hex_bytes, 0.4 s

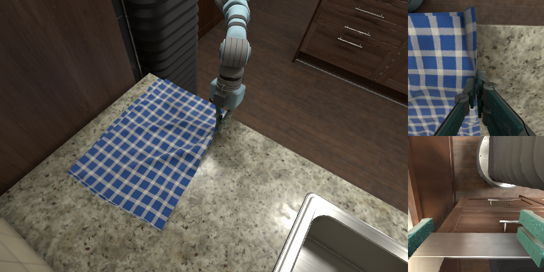R -544 651 1010, 0 100 0, 82 0 -57, 120. L 71 566 399, -6 98 -21, 84 -7 -54, 2. Camera 1527, 3 85 53, 100 -3 0

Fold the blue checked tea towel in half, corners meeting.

80080080080080080000082C84F8AF800800800FF8
